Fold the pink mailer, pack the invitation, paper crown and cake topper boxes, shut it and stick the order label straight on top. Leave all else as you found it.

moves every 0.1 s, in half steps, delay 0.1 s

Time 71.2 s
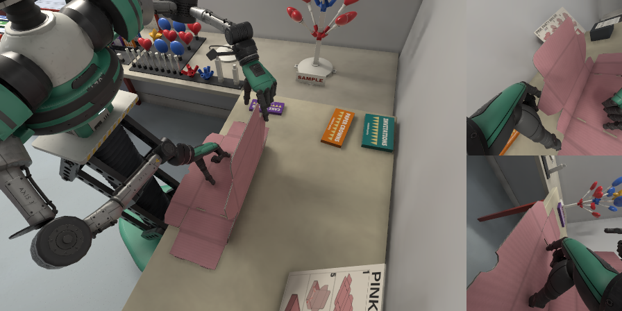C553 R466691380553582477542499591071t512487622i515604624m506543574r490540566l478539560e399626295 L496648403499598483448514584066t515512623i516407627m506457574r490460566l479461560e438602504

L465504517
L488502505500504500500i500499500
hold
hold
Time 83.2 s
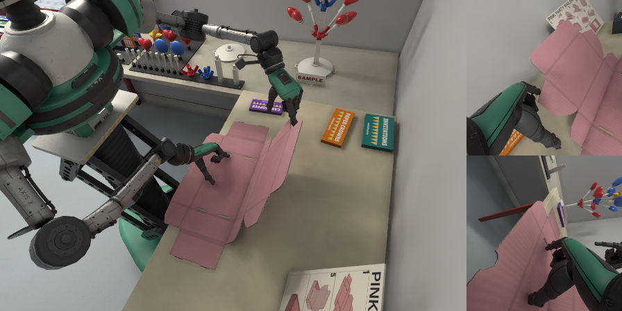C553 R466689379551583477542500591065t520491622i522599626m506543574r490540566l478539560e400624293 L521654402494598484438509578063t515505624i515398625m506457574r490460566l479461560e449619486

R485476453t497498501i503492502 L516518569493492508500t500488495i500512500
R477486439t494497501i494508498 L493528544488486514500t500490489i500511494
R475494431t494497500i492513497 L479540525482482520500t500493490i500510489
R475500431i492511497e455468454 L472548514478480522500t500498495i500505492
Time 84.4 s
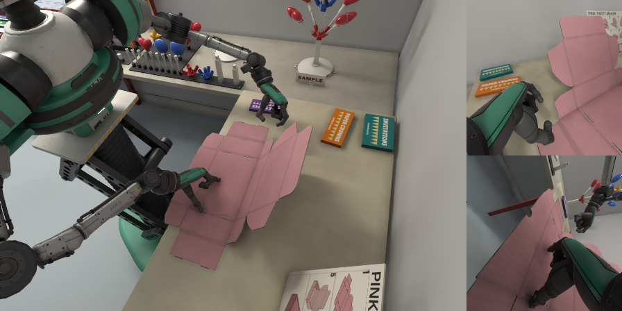C553 R457691357552582476541500591072t510486622i510604624m506543574r490540566l478539560e384616279 L510682412474580447414505550021t516478610i516428612m506456571r490460563l479461557e432628491

Ri507503500 L494560453t500507500i499492500m500500503r500500503l500500503
Rt508503502 L488538447t500509498i499491496r500500502l500500502
Rt509503502i508502500 L479522452t499510500i499491499r500500502
Rt510504502i509502500 L465510480r500500501l500500501
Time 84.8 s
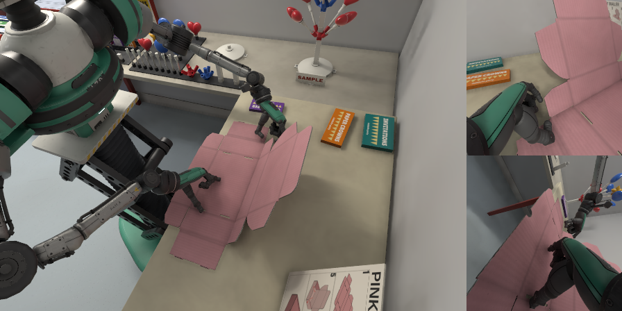C553 R457691357552582476542500591073t510486622i510605623m506543574r490540566l478539560e384617279 L507691403474581447414505550030t516484608i516422609m506456574r490460565l479461559e432633486

Rt511504502i510503500 L453502510
Rt511505502i511503500 L446492522
Rt512505502i512503500 L444482514
Ri512503500 L444476498
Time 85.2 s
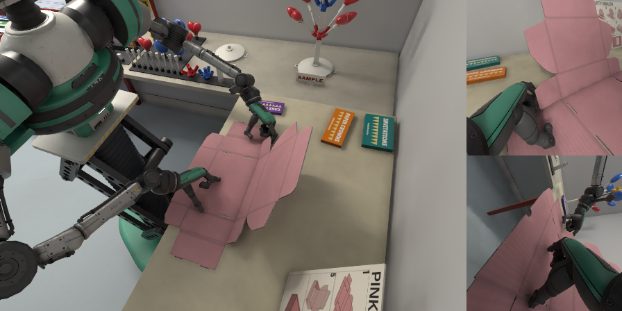C553 R458691356552582476541500591073t512486622i512604624m506543574r490540566l478539560e384616279 L496689405474581447413505550034t515486609i515419610m506456574r490460566l478461559e425629493

Rt512506502i512503500 L446478486
Rt512506502i512503500 L464486475506500494500i500501500
Rt513507503i513503500 L483496470511498485500
Ri513503500 L494500467514498480500
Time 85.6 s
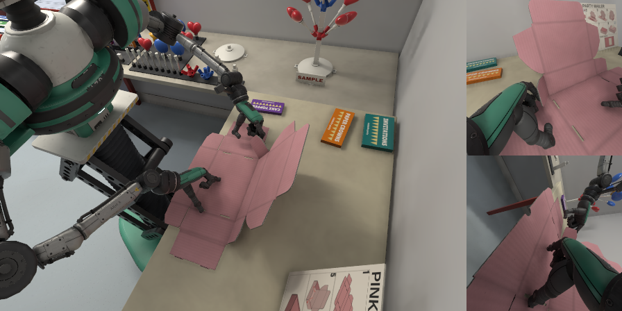C553 R458691356552582476542500591073t513486622i513605624m506543574r490540566l478539560e384616279 L489686401479584450413507549033t515486609i515420610m506456574r490460566l478461559e422627497

Rt513507502 L493500464512496479500
Rt513507502 L487498463514490478500
Rt513507502i513502500 L483496461514482478500
L486496460514476478500
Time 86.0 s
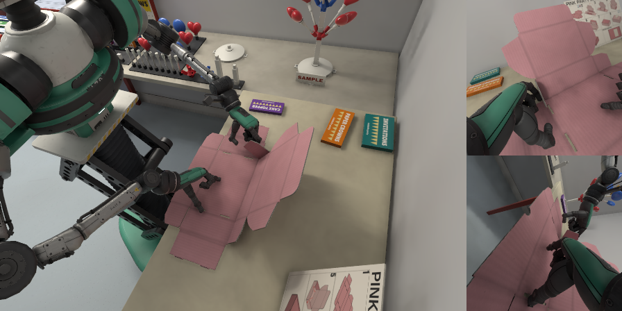C553 R458691356552582476542500591073t514487623i514606623m506543574r490540566l478539560e384616279 L486686394495590457412516545033t515486609i515420610m506456574r490460566l478461559e413636490

L490498457513476477500
Rt514508502 L497502452514476476500
L504508445514478476500i500499500
Rt513507501 L516516438513480477500
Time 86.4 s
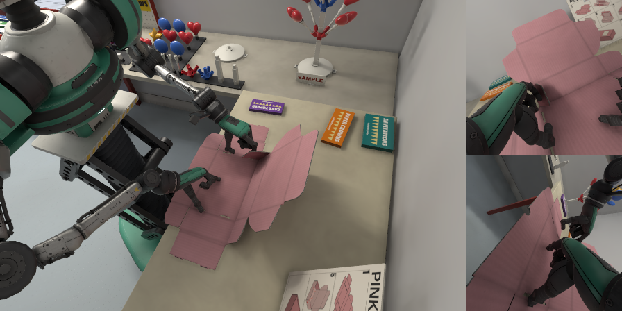C553 R458691356552582476542500591073t514487623i515606623m506543574r490540566l478539560e384616279 L486685385516593466409527532033t515486609i515420610m506456574r490460566l478461559e398648471

Rt513506501i513501500 L525520439513482482500e481528402
Rt512505501 L522516457509490489500
Rt511505501 L510506487502498497500
Rt510505501 L492496526496506507500
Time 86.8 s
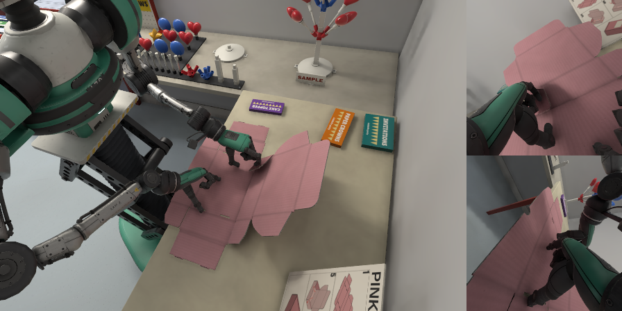C553 R458690356552582476542500591073t514487622i515607623m506543574r490540566l478539560e384616279 L489688377527593473410534526034t515487609i515420610m506456574r490460566l478461559e396652458

Rt509505501i512500501 L480488551492512514500
Rt507505501 L484488562491518520500
Rt504505501i512499501 L494492559489522524500
Rt502505501 L507496552486524524500
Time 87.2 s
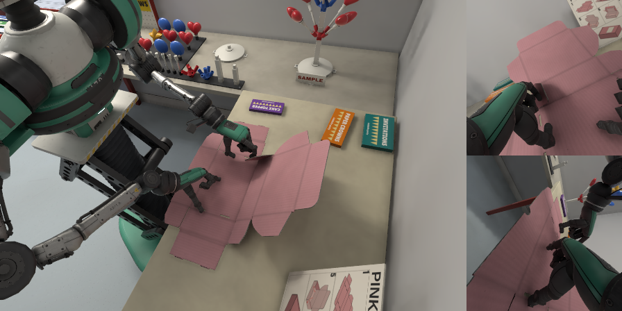C553 R458691356552582477542499591073t513487622i515607623m506543574r490540566l478539560e383616279 L485685388512593465409525534034t515487609i515419610m506456574r490460566l478461559e401646476

Rt505505501 L515500547486524524500
Rt506504501 L520506541486524524500
Rt506504502i513498502 L524504539487522523500
L519478536491514516500
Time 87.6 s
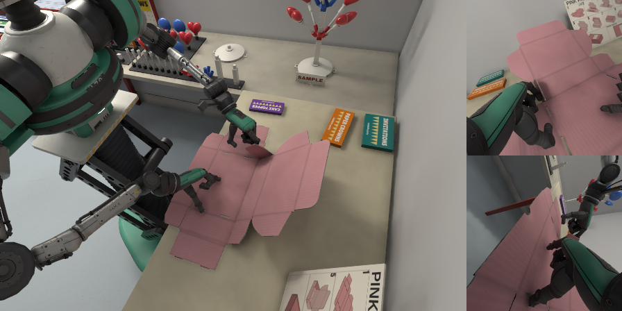C553 R458691356553582477542498591072t512487621i515607623m506543574r490540566l478539560e383616279 L487686396491590456413515547034t515487609i515419610m506456574r490460566l478461559e418632493

Rt504505502 L508446530
Rt504505501i512498501 L500428525
Rt506505501 L498432524
L500458516
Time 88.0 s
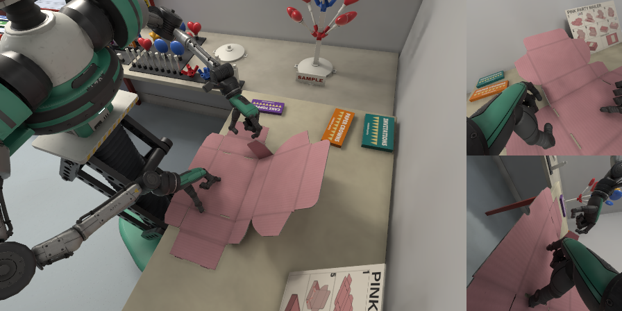C553 R458691356553582477542498591072t512487621i515606624m506543574r490540566l478539560e383617279 L488673402488589455414513549034t515487609i515419610m506456574r490460566l478461559e422620502

Rt504505502 L503484506
Rt506505502
hold
Rt505505502
hold
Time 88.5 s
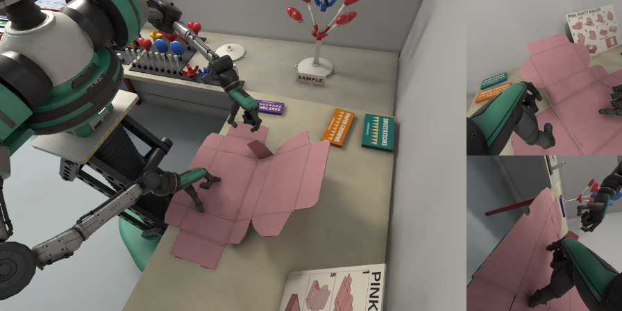C553 R458691356553582477542498591072t512487621i515605624m506543574r490540566l478539560e383617279 L488671403488588455414513549034t515487609i515419610m506456574r490460566l478461559e423619503

hold
L501502498
Rt506505502 L500500496
Rt505505502
Ri513500501
Rt507505502
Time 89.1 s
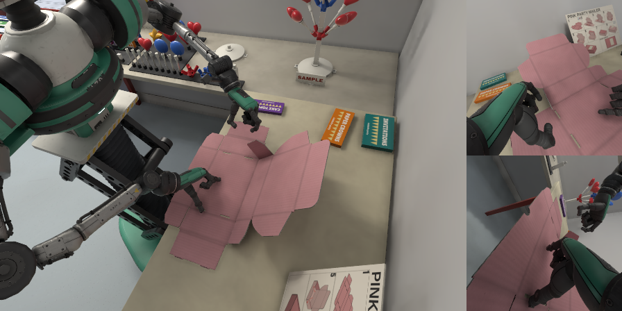C553 R458691356553582477542498591072t512487621i515606624m506543574r490540566l478539560e383617279 L488671402488588455414513549034t515487609i515419610m506456574r490460566l478461559e422619503

Rt505505502
Rt506507503i511499501 Lt500500501
R487506502t503512504i502494502 L503502495501510498500t500505508i500495509
R476472505496500507500t503516503i501488502 L501500487506522494500t500509513i500490515
R473456508503508504500t503515501i500488502 L499496481509532489500t500515513i500485513
R477460503511520497500t501509496i499489499 L496494479510536487500t498516507i500486505
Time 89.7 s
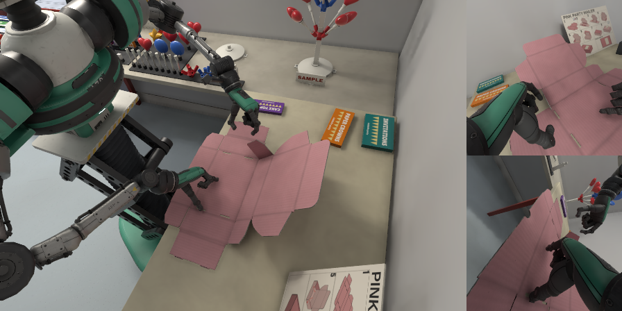C553 R455688357550583476543500590055t515500625i516597626m506543574r490540566l478539560e381615278 L488671401486590458419514557045t515493619i515410623m506456574r490460566l478461559e427617502

R480482503516530495500t500507491i499490492 L493494480510538487500t501516502i501490500
R484494500519534495500t500504493i499488486 L493494480509538489500i500492498
R487498499519534495500t500502495i500496492e469524510 L496496479510536490500t501505499
R487500499519534495500t500504491i500497492 L497496477509536489500i500497499
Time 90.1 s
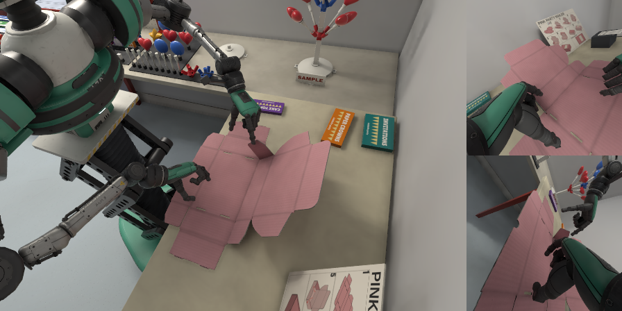C553 R451684357548585476560489579038t515509617i515582615m506543574r490540566l478539560e374619279 L486670397484593468438516577070t516511623i515396624m506456574r490460566l478461559e434617499

R485500498519532495500t500508497i501495501m500500499l501500499 L494496478509536489500t499501500
R484500500519532495500t501517496i502485497m500500497r500500497l501500497 L494496478509538489500
R485498498519534495500t500503499i500498500m499500500r500501500l501500500 L494494478510538487500
R487498499519534495500t500506497i500495497m500500499r500501498l500500499 L494496478510536487500
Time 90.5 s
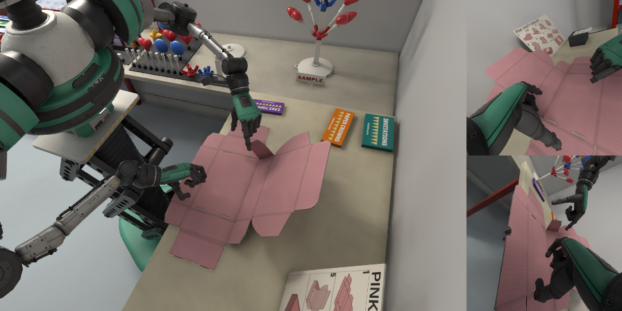C553 R448684357545586477576477561022t516521612i516573613m506544572r490540565l479539558e368624281 L486669393485596479462514591072t515513623i515394624m506456574r490460566l478461559e439620494

R487500499519534495500t500492498i499508498m500500502r500500502l500500501 L495496481511536488500
R484500500519534495500t500498500i500501499m501500500r499500500 L495496481510536490500
R485498498520534493500t500493499i499506499m500500501r500500502l500500501 L494496478509536489500
R485498498519532495500r500500501 L494496478509536489500
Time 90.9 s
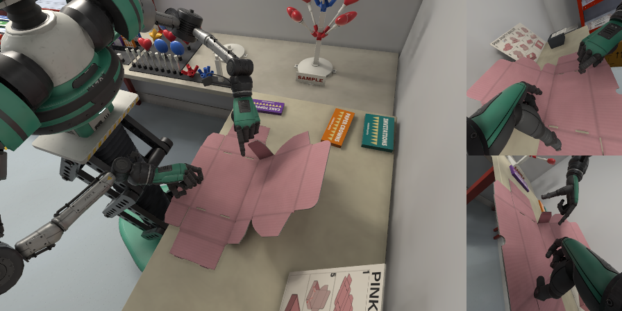C553 R445683357542588478587467537028t516517610i516577611m506543574r490540565l479539559e363629285 L485668389488599489487509599072t515512623i515394624m506456574r490460566l478461559e444622487

R487500499519532495500e487520518 L494496478510536487500
R486500501519534495500e489520519 L494496478510536487500
R484500500519534495500e487522523 L493498480510536490500
R485498498519534495500e485522523 L493500480510536490500
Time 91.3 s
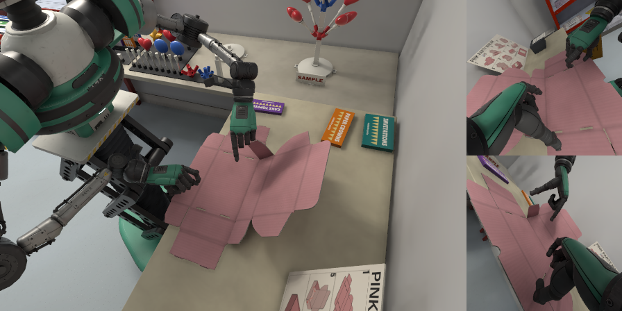C553 R443683357541589481591460511033t516513609i515580610m506543574r490540566l479539559e360633289 L484668385495600498513503599072t515512623i515394624m506456574r490460566l478461559e450624480

R485500498519534495500 L494516483508532491500
R485498498519534495500 L496540486507524492500
R486502504519532495500 L498572492
R486506513518530496500 L499594497501504498500
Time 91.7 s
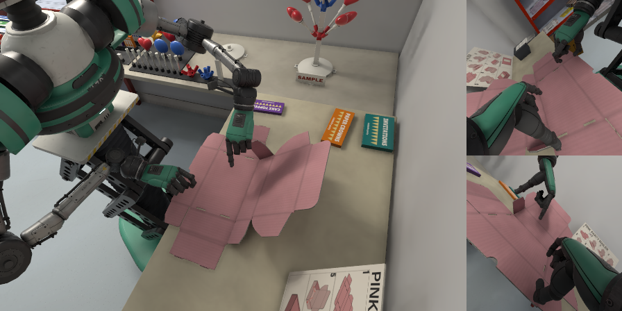C553 R439683356540590484589458484033t516513609i515580610m506543574r490540566l479539559e357637294 L483673382501600504533496594072t515512623i515394624m506456574r490460566l478461559e452626474

R486520533513522498500 L498582499
R488534558 L499542502
R493550558e513534551 L500510500
R496558536500500500500e513520535
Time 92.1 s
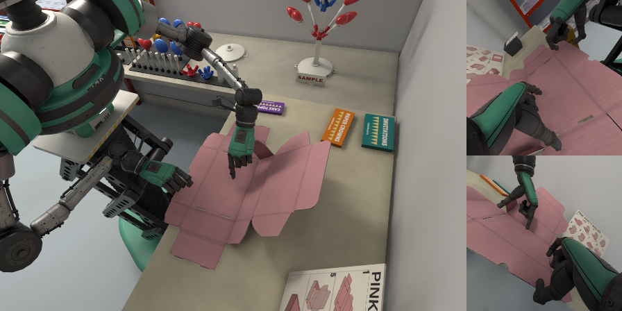C553 R437688365539591486586458470033t516513609i515580610m506543574r490540566l479539559e357644304 L483686382501600504534496594072t515512623i515394624m506456574r490460566l478461559e450629472

R499546513
R498524503
R498506499500500500500
hold
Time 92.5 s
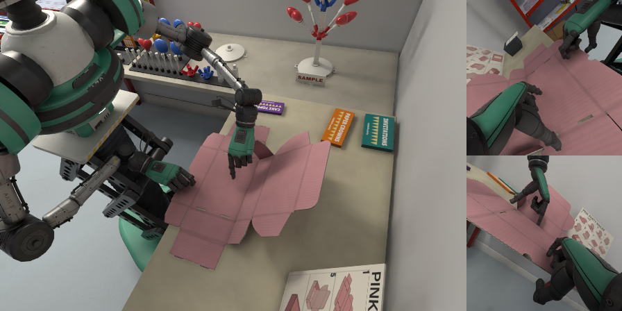C553 R437695367540591486585458470033t516513609i515580610m506543574r490540566l479539559e358645307 L483686382501600504534496594072t515512623i515394624m506456574r490460566l478461559e450629472

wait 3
L499498502
R497498501
hold
L498498499
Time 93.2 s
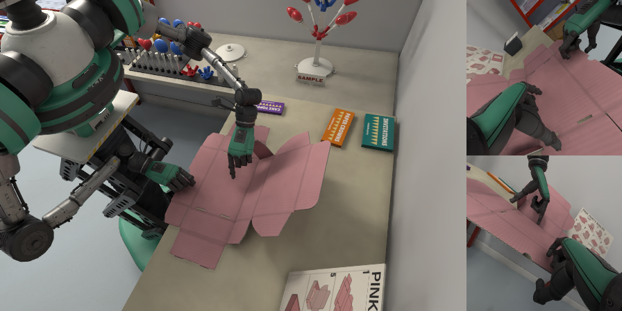C553 R436695367540591486585458469033t516513609i515580610m506543574r490540566l479539559e358645307 L483686382501600504533496594072t515512623i515394624m506456574r490460566l478461559e450629472

hold
hold
hold
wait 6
R509500500 L503520499500502500500
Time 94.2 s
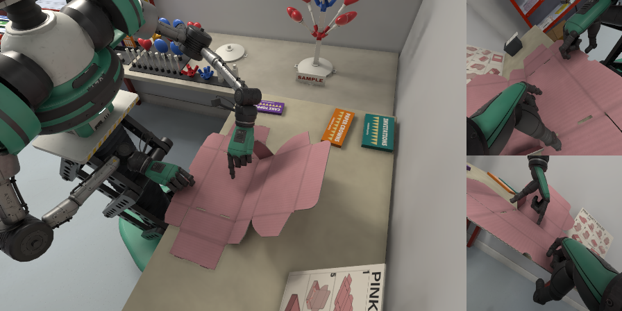C553 R436695367540591486585458469033t516513609i515580610m506543574r490540566l479539559e358645307 L482686382501600504533496594072t515512623i515394624m506456574r490460566l478461559e450629472

R519498499500502500500 L505538498
R525498496 L503546499
R527498492 L502538501
R526500490 L499530502
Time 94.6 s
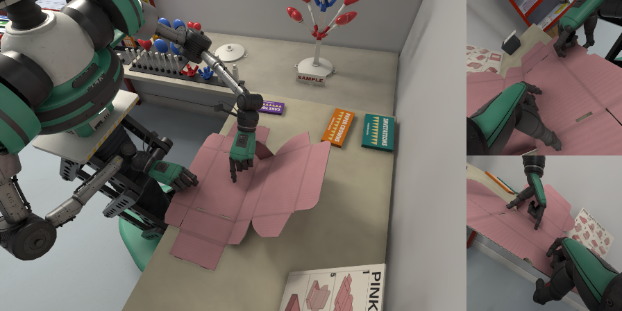C553 R440695367540591485585458469033t516513609i515580610m506543574r490540566l479539559e360646307 L483691381501600501534498594073t515513623i516393623m506456574r490460566l478461559e449631471

R526496490 Li500502501
R518474492 Li500502501
R512450495
R510440494e508494486
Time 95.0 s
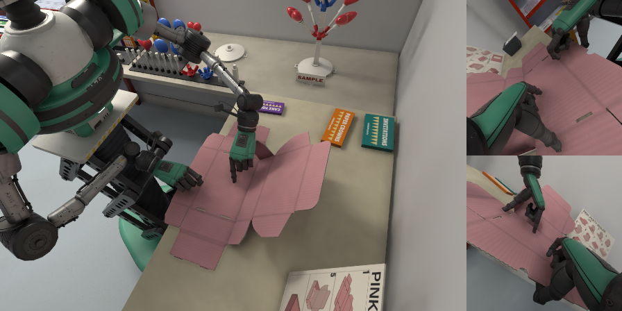C553 R444690366540591485585458469034t516512610i515580610m506543574r490540566l479539559e361645307 L483691381501600501535499594074t515514622i516394624m506456574r490460566l478461559e449631471

R518440492 Lt500497501
R531446490t499502499 Li500502501
R540452486
R548464484t499503498 Lt500496501
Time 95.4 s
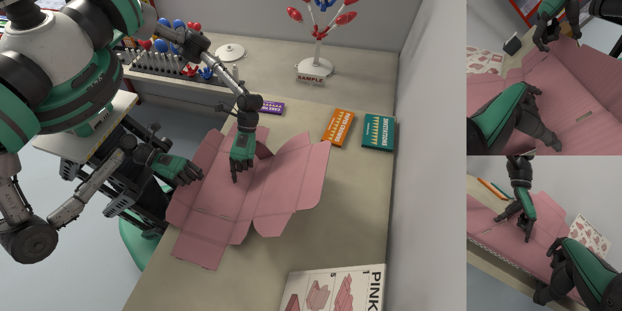C553 R448680364540590485585457469035t515511610i515580610m506543574r490540566l479539559e364644305 L483691381501600501534499594074t516514622i514394623m506456574r490460566l478461559e449631470

R554474482
R558488478t500504498
R559500476t501504499e532496495 Li502503501
R558516478e531496497 Lt499496501
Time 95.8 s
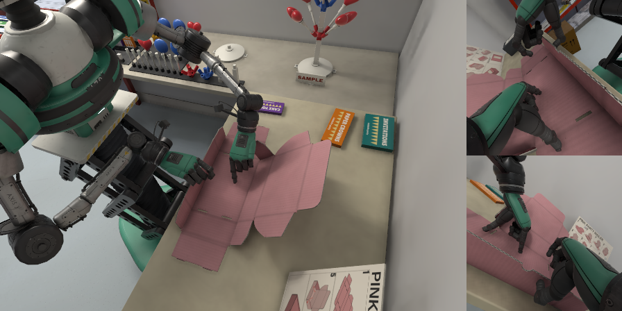C553 R459677360540591485585458469033t515513609i515580610m506543574r490540566l479539559e369644304 L483691381501600501534499594073t515513622i514393623m506456574r490460566l478461559e449631470

R553524479t501503499
R536520486 Lt500497500i503504502
R516510493501500503500 Lt499499500i503505502
R486500504507500513500t501501500 L497526505t499502499
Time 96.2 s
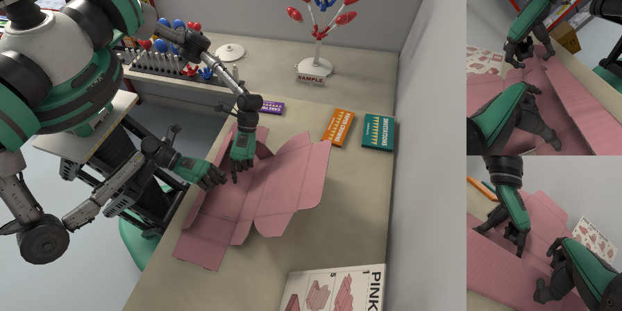C553 R465680358539591485585458469032t515515608i515580610m506543574r490540566l479539559e373644304 L483691381501600500534499594073t516512622i514393623m506456574r490460566l478461559e449631470

R464494512510500526500 Lt498505499
R449500517513500535500t501500501 Li503505502
R445512520513500535500 Li503505502
R445528520513500535500t500499501e493504505 Lt498502499
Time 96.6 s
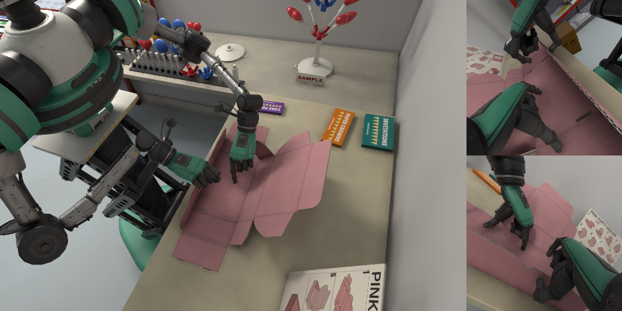C553 R456679361521598493592478466032t516515609i515580610m506543574r490540566l479539559e371644305 L483691380501600500534500594075t515515622i514394623m506456574r490460566l478461559e449631471

R450532515514500533500 Lt498501499i503506502
R464504491520494521500t499499500 Li504507502
R477470467529490505500t499499500 Li504509503
R488452447535486495500 Li504510503
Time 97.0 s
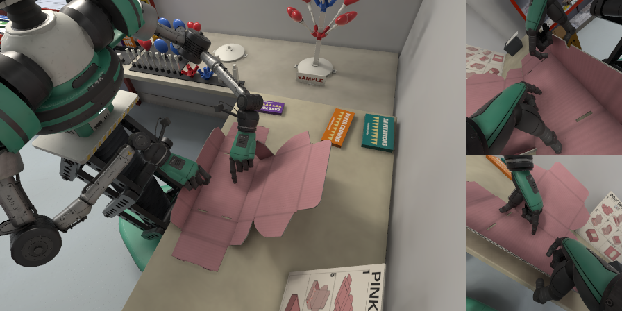C553 R447680361507600507595496468033t515514609i515580610m506543574r490540566l479539559e365641299 L483691381501600500534500594076t515515621i515393623m506456574r490460566l478461559e449631471

R495456440536486493500 Li503512504
R503468426532488493500 Li503513504
R508482413529490493500 Li503514504
R515494400527492492500 Li504514504
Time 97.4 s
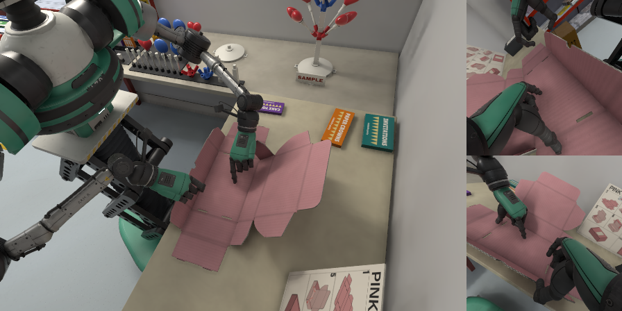C553 R447673348510595530597497475033t515513609i515580610m506543574r490540566l479539559e354624282 L483691380501600499534500594076t515516621i515394624m506456574r490460566l478461559e449631471

R520502392527492492500
R522506388526492494500
R522506391525492493500
R518504411522494494500e502434476
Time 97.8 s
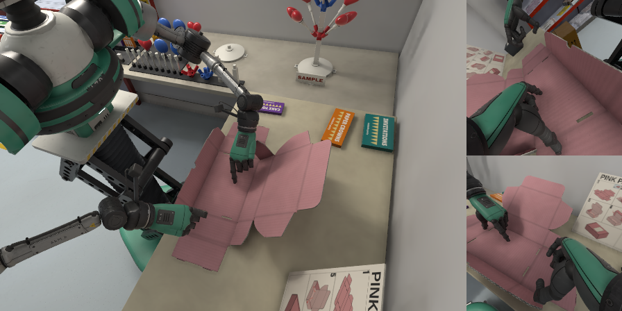C553 R450674326512588546598497481033t515513609i515580610m506543574r490540566l479539559e349605272 L483691380501600499533501594076t515516621i515395624m506456574r490460566l478461559e449631471

R513504436516496495500e509456484
R510502453514496496500
R510504458511496497500
R510502458509498496500
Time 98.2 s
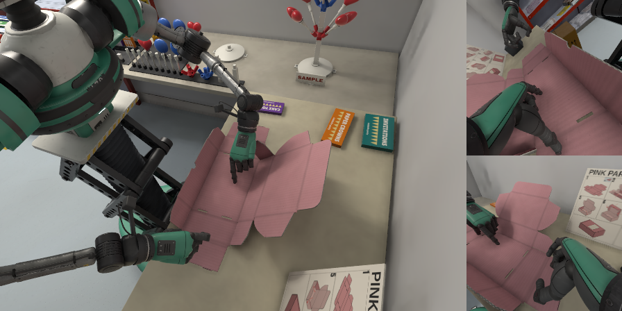C553 R452674315513582555598496483033t515513609i515580610m506543574r490540566l479539559e351598270 L483691380501600499533501594076t515516621i515395624m506456574r490460566l478461559e449631471

R508502474
R503502490
hold
hold
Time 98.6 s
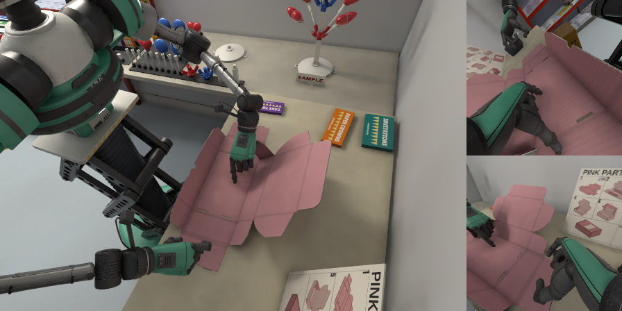C553 R453674312514581557598495483033t515513609i515580610m506543574r490540566l479539559e351598270 L483691380501600499533501594076t515516621i515395624m506456574r490460566l478461559e449631471

hold
Li503514504
hold
R503502502 Lt498499500
hold
R504502500
hold
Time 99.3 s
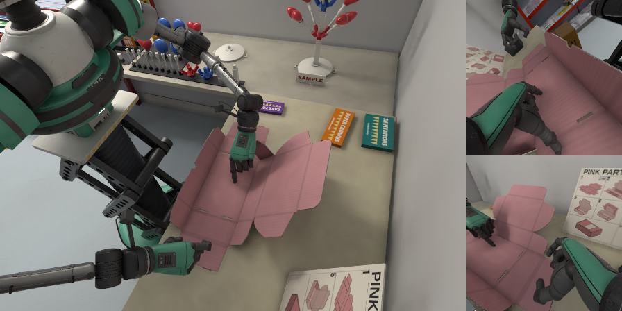C553 R453675312514581557598495483033t515513609i515580610m506543574r490540566l479539559e351598270 L483691380501600499533501594076t514516620i515395624m506456574r490460566l478461559e449631471

hold
hold
hold
hold
hold
hold
Lt499499500
hold
hold
Lt499500500
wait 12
Lt499499500
hold
hold
hold
hold
hold
Li502514503
hold
R515510497
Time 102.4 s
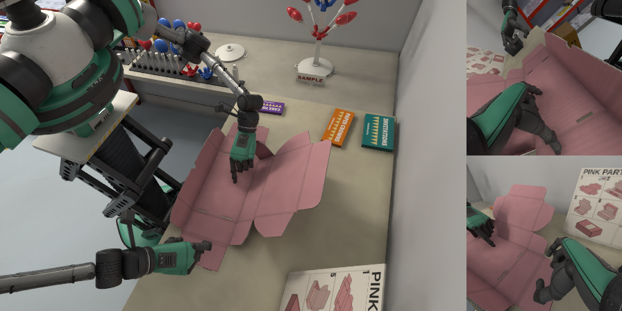C553 R453675312514581557598495483033t515513609i515580610m506543574r490540566l479539559e351598270 L483691380501600499534501594075t515516620i515395624m506456574r490460566l478461559e449631471

R553530488502498501500
R586548482 Li503514504
R601556479500498500500
R596556485
